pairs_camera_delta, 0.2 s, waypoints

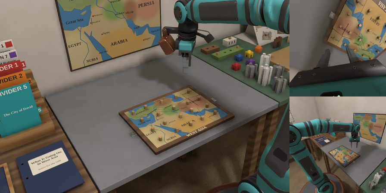R 167 -117 1172, 6 83 55, -29 54 -79, 50. Camera 702, -6 -83 -55

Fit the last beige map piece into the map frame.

position x=-29 y=-25 z=-59 rotation rx=+0.9 ry=+12.8 rz=+8.4
